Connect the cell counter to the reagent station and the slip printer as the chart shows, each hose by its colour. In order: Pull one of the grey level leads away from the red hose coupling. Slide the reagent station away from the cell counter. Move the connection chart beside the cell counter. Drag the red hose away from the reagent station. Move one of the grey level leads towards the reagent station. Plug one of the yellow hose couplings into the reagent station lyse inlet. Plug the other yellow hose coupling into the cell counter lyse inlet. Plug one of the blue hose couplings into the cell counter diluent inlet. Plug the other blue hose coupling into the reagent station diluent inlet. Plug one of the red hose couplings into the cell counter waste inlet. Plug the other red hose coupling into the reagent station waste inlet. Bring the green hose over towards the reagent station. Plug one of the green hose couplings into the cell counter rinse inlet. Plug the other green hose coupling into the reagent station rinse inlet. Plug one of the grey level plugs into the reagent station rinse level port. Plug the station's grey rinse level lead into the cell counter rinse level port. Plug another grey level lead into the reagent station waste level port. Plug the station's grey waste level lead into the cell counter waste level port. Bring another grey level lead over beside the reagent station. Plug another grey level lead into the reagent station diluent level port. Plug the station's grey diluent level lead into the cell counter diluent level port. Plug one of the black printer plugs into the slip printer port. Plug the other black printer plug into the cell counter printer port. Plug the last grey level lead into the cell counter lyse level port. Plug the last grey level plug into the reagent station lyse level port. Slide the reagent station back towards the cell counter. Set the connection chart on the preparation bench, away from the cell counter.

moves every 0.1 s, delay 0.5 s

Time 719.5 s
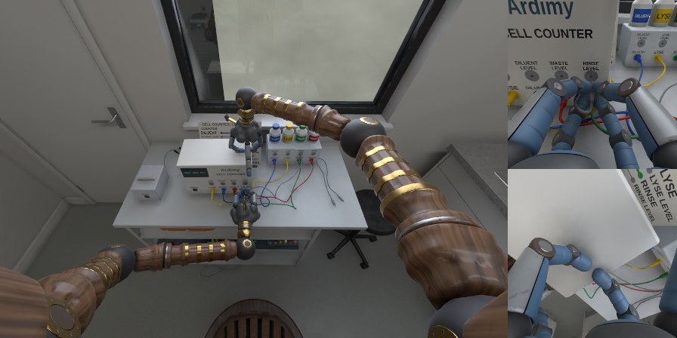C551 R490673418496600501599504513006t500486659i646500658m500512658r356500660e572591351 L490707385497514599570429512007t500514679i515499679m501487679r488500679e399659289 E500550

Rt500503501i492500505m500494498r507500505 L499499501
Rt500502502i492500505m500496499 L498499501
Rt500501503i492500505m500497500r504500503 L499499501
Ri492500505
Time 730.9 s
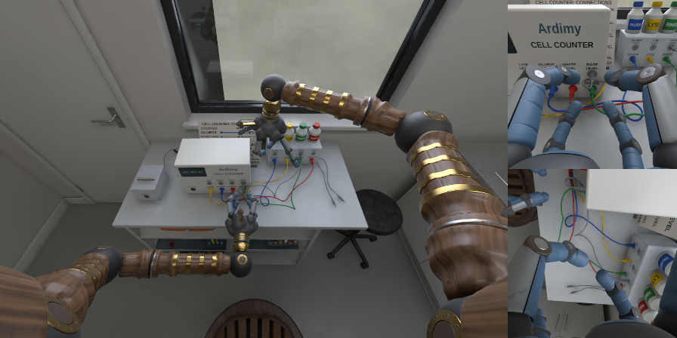C551 R515655401497600501556501583023t500479663i646500657m500521663r354500657e605583343 L488693363498517599570430514056t500538679i538500679m500462679r462500679e389655286 E500550

R519509487499482500500 L497467489484501500500e505504499
R518508487500481500500 L498472490488501500500e508505500
R518508488500481499500 L498481494494500500500
R519509487500482499500 L499492497
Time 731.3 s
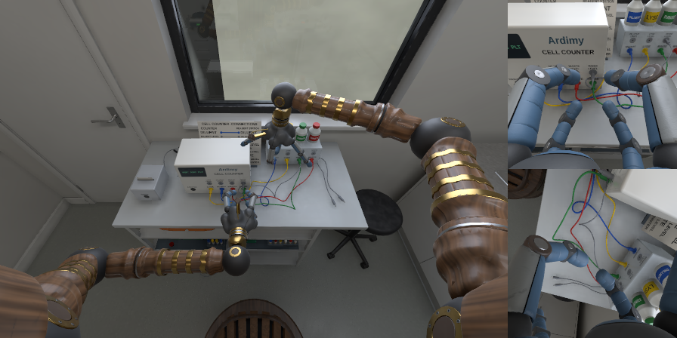C551 R524659396498600501531500595023t500479663i646500657m500521663r354500657e613584339 L487677356498541591570436530056t500538679i538500679m500462679r462500679e384653284 E500550

R518509487500482499500e513501491
R518509488500482500500e513499491 L500500499500500500500
R518508488500482500500e514498490
R518509487500482499500
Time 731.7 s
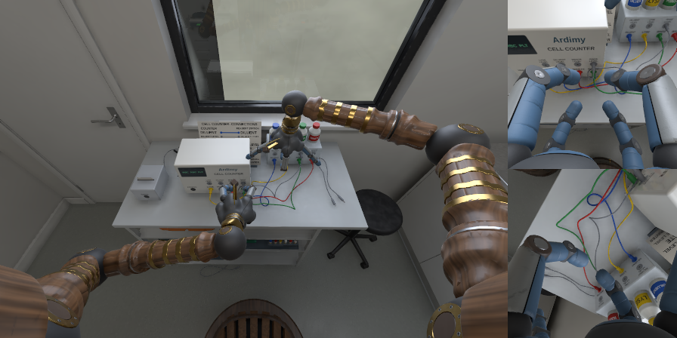C551 R532663391498600500502500600023t500479663i646500657m500521663r354500657e621585334 L486666353500557582571442540056t500538679i538500679m500462679r462500679e386654284 E500550

R518509487500482499500
R518509488500482500500
R519510488500481500500
R519510487500481499500
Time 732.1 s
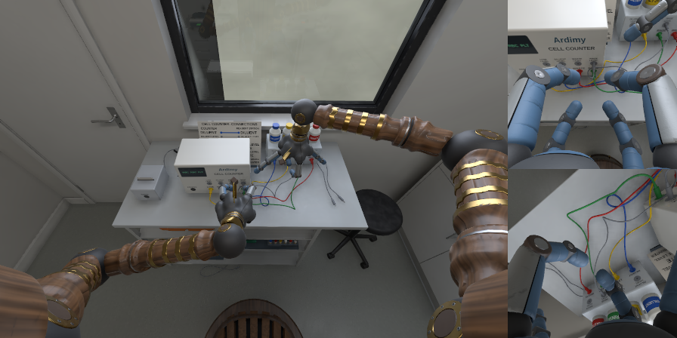C551 R540668386498600500474500597023t500479663i646500657m500521663r354500657e628585329 L486666352500558582571442541056t500538679i538500679m500462679r462500679e387654284 E500550

R518510487500482499500e512498489
R518510487500482500500e511499489
R519511487500482500500e512499488
R518512487500482500500
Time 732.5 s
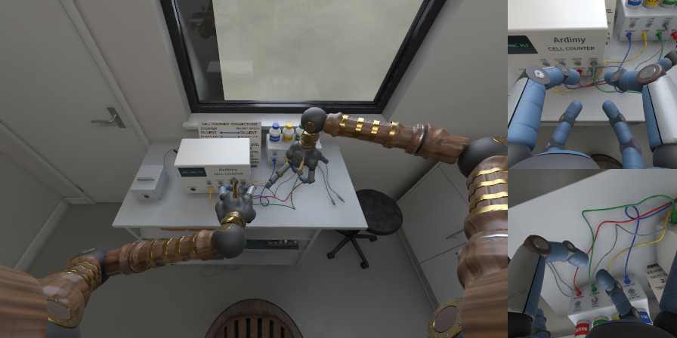C551 R549672381499600500448499585023t500479663i646500657m500521663r354500657e635585323 L486666352500557582571442541056t500538679i538500679m500462679r462500679e387654284 E500550

R519512487500482499500
R520513487500482499500
R520515486500482500500
R519516486500481500500
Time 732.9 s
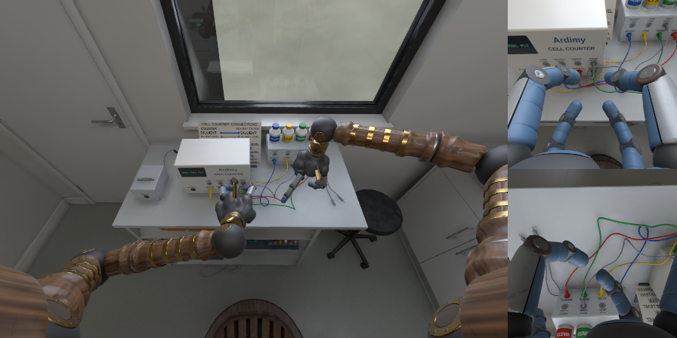C551 R557677376499600500426499567023t500479663i646500657m500521663r354500657e641585317 L486666353500557582571442541056t500538679i538500679m500462679r462500679e386654284 E500550

R519519487500481499500e508499490
R519522488500482499500
R518526488500482500500
R517529487500482500500
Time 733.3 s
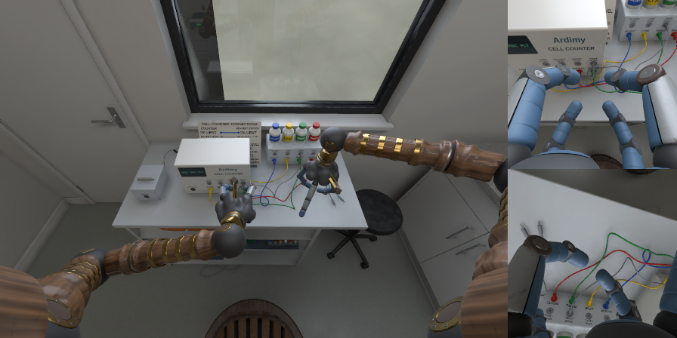C551 R566684370500600500410500543023t500479663i646500657m500521663r354500657e647585310 L486666353500557582571442541056t500538679i538500679m500462679r462500679e386654284 E500550

R513529489500486499500
R507526494500491499500
R502518497500496500500
Re497502503
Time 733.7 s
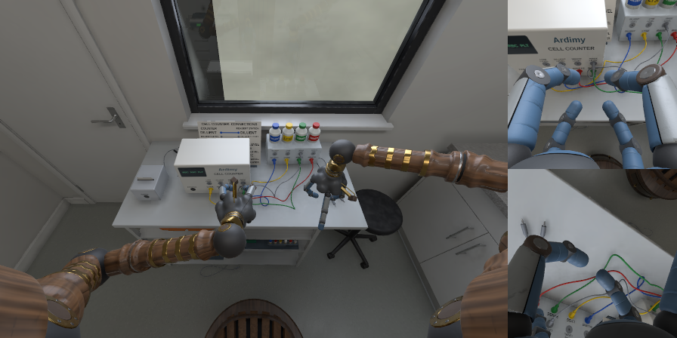C551 R575694365500600500401500516023t500479663i646500657m500521663r354500657e651586305 L486666353500557582571442541056t500538679i538500679m500462679r462500679e386654284 E500550

hold
hold
hold
R499499499
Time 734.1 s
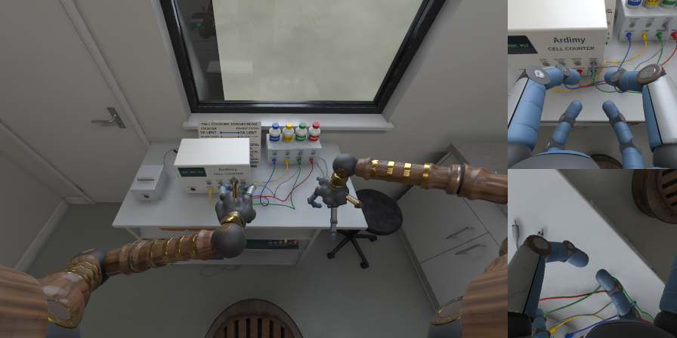C551 R579705363500600499400500500023t500479663i646500657m500521663r354500657e651591303 L485666353500557582571442541056t500538679i538500679m500462679r462500679e386654284 E500550

hold
R498499500 L498499499
hold
hold
L499500499
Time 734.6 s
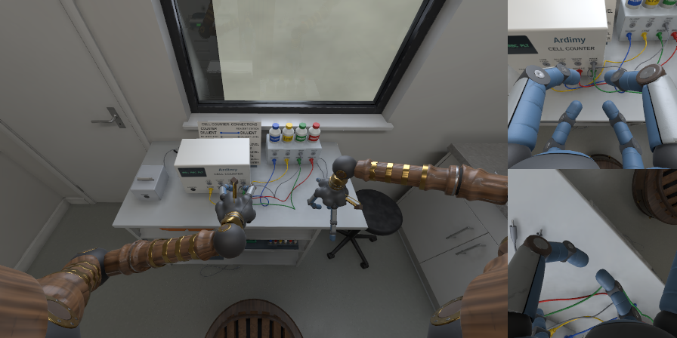C551 R579706363500600500400500500023t500479663i646500657m500521663r354500657e651590303 L485666353500557582571442541056t500538679i538500679m500462679r462500679e386654284 E500550

hold
R499499499 B501499500
B507492500
B517481500
B527470499
B534464499
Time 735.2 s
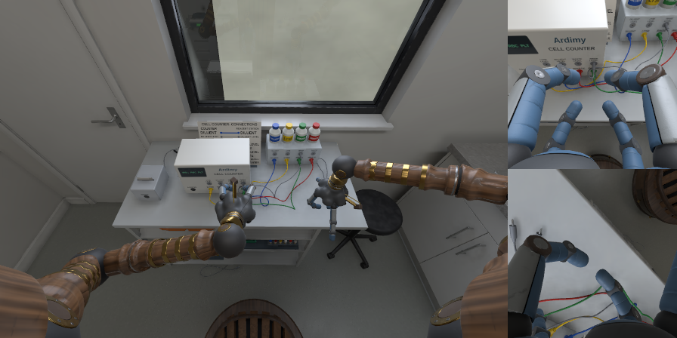C551 R579706363500600500400500500023t500479663i646500657m500521663r354500658e651591303 L485666353500557582571442541056t500538679i538500679m500462679r462500679e386654284 E500550

B535462499
B531466500
B523475500
B511487500
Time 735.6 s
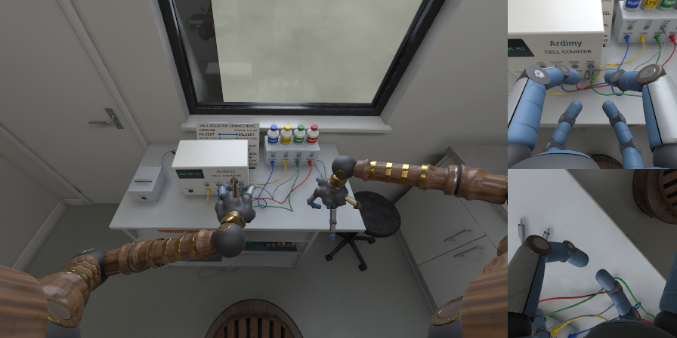C550 R580705364501600500400501500023t500479663i646500657m500521663r354500658e653591306 L486666354500557582570442540056t500538679i538500679m500462679r462500679e388654286 E500550

hold
hold
hold
hold
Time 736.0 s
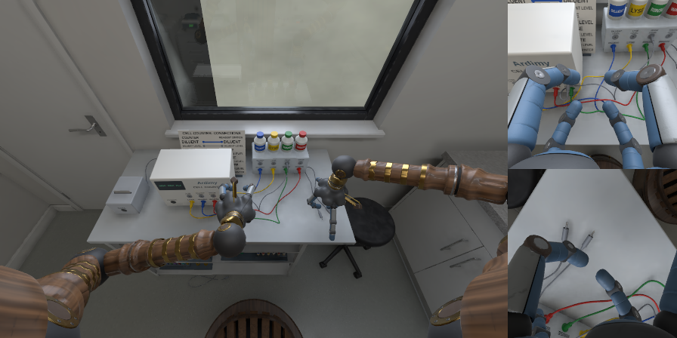C551 R577706362500600499400500500023t500479663i646500657m500521663r354500657e649590301 L484667352499558582571443541056t500538679i538500679m500462679r462500679e383654282 E500550

hold
hold
hold
hold
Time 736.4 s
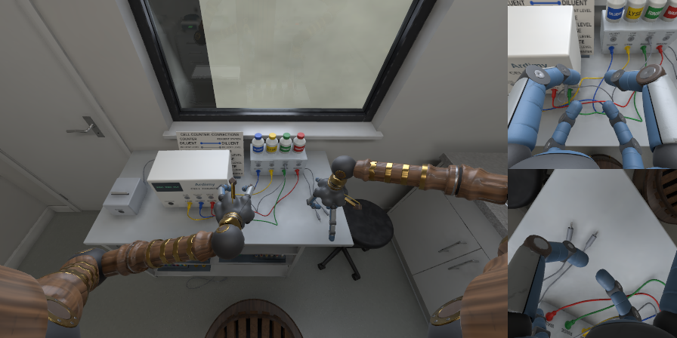C550 R579705363501600500400501500023t500479663i646500657m500521663r354500658e652590304 L485666353500557582571442541056t500538679i538500679m500462679r462500679e386654285 E500550

hold
R499501498t500501500m500499500
R500511495500497500500
R500523490500493500500
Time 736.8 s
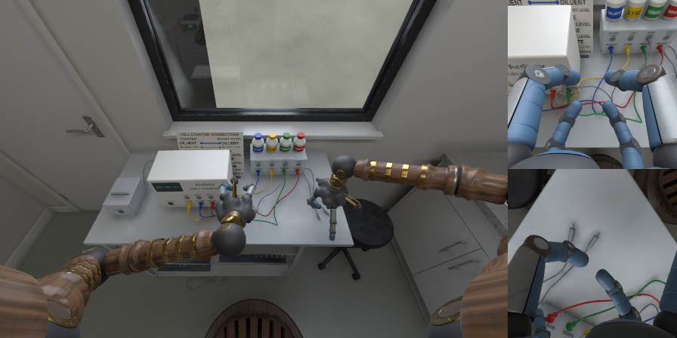C551 R578706363500600499400500500023t500479663i646500657m500521663r354500658e651591303 L485666353500558582571442541056t500538679i538500679m500462679r462500679e386654283 E500550

R499537487500489500500
R499545486501487500500
R499539491501491500500e493518501
R499527496501496500500
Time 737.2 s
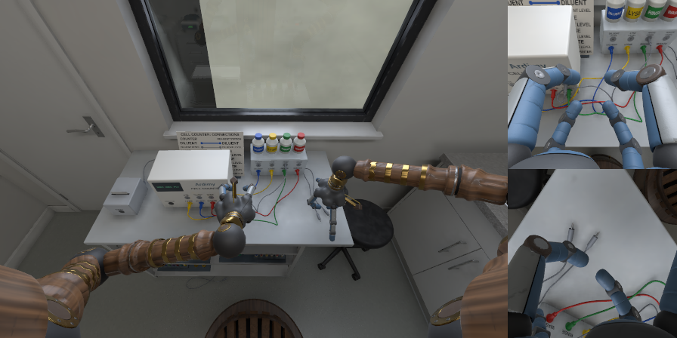C551 R579708362501600500400501499021t500480663i646500657m500521663r354500657e651592303 L485666353500557582571442541056t500538679i538500679m500462679r462500679e386654284 E500550

R499514499
R499504499500500500500
hold
hold
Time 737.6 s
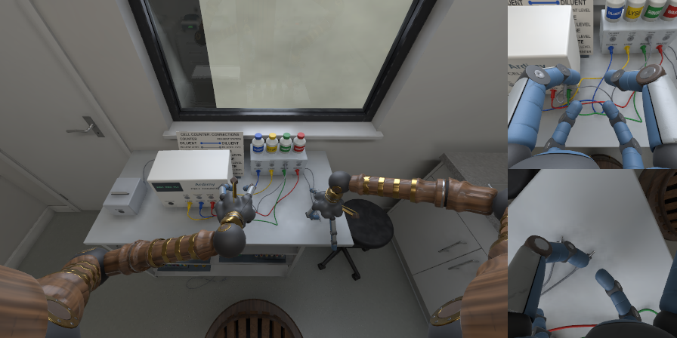C551 R579725358500600500401500483021t500480663i646500657m500520663r354500658e648600302 L485666353500557582571442541056t500538679i538500679m500462679r462500679e386654284 E500550

hold
hold
Rt500505500m500495500
hold
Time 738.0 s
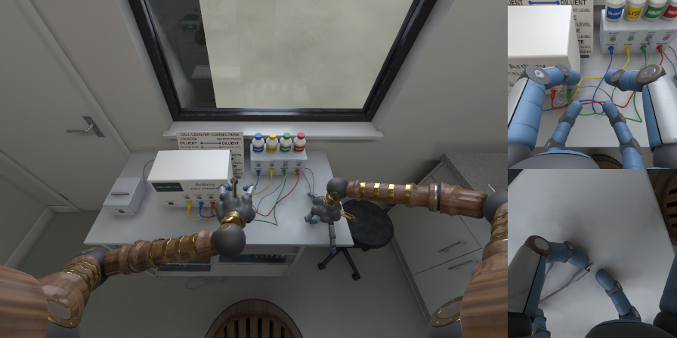C551 R579729357500600500402500482021t500480663i646500657m500520663r354500658e648602303 L485666353500557582571442541056t500538679i538500679m500462679r462500679e386654284 E500550

Rt500505500m500494500
Rt500505500m500494500
Rt500505500m500494500
Rt500505500m500494500
Rt500505500m500494499
Rt500505500m500495499
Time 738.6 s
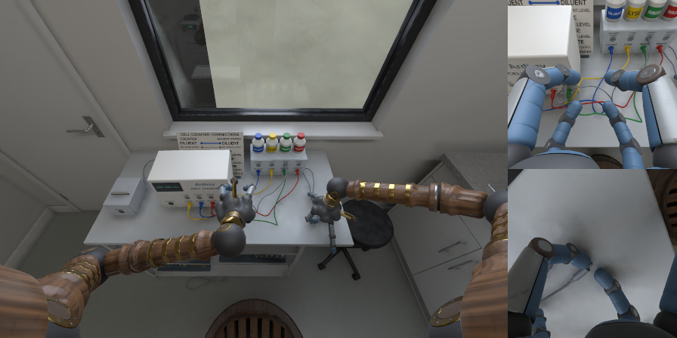C551 R579729357500600500402500482012t500485663i646500657m500516663r354500658e648602303 L485666353500557582571442541056t500538679i538500679m500462679r462500679e386654284 E500550

Rt500503497i498500502m500494495r502500502
Ri495500504r504500503
Rt500503497i494500505m500494496
Rt500504498i494500505r503500503
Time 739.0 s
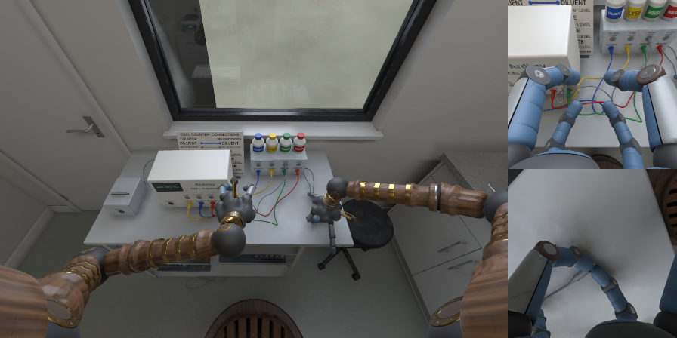C551 R579729357500600500402500482000t500490663i646500657m500509664r354500658e648602303 L485666353500557582571442541056t500538679i538500679m500462679r462500679e386654284 E500550

R499498499t500505498i494500505m500494497r507500506
R499496499t500505497i492500506m500493496r508500506
R499493499t500505496i492500506m500492494
R500489499t500506495i492500505m500491493r505500504
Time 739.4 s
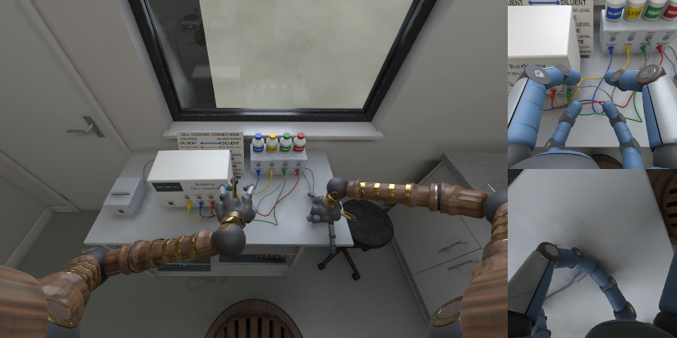C551 R579729357500600500402500482000t500492662i642500661m500507662r358500661e648602303 L485666353500557582571442541056t500538679i538500679m500462679r462500679e386654284 E500550

R500484499i492500505m500490492r508500505
R499480499t500507494i493500504r508500505
R499482499i492500505m500489491r505500503
R499491499i492500504r506500503
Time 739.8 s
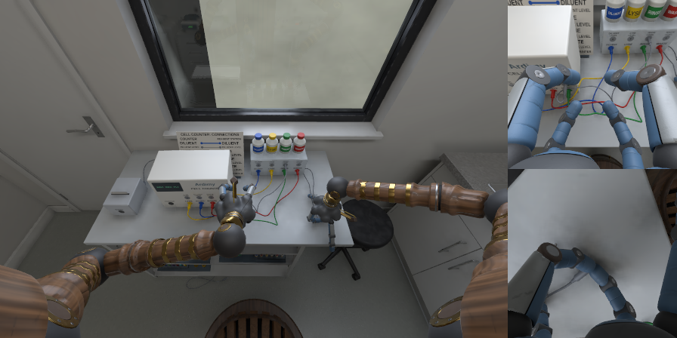C551 R579727357500600500402500482000t500492663i634500667m500507663r365500667e648602302 L485666353500557582571442541056t500538679i538500679m500462679r462500679e386654284 E500550

R499497499i493500504r507500504
hold
Ri496500502r506500503
hold
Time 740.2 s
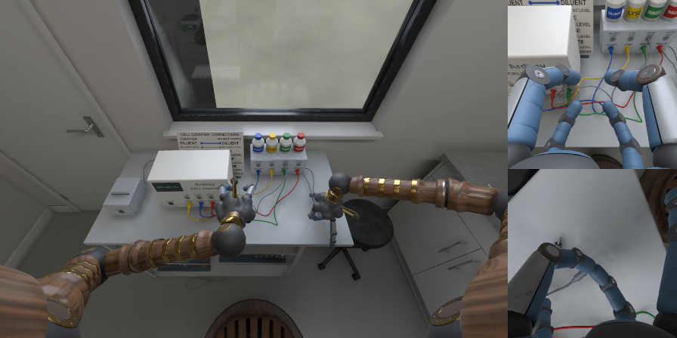C551 R579720357500600500402500482000t500492663i625500672m500507663r373500672e650597302 L485666353500557582571442541056t500538679i538500679m500462679r462500679e386654284 E500550

hold
Ri498500500m500488491r503500501 Le497492512
Le494483525
Le494478530
